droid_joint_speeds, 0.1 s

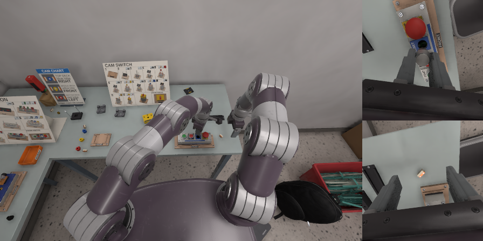R joints 24 42 36 76 0 26 -108, 449 -359 116, 1 0 -100, -100 10 -1, 80. L joints -42 64 17 52 0 47 99, 452 -167 126, 0 0 -100, -83 55 0, 27. Torso joints 886. Base. Camera 15 -12 891, 56 -7 -82, -12 -99 0

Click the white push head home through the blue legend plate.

[0.00, 0.00, 0.00, 0.00, 0.00, 0.00, 0.00, 0.14, 0.00, 0.07, -0.02, -0.05, 0.00, 0.00, 0.00, 1.00, 0.000, 0.000, 0.000, 0.00]
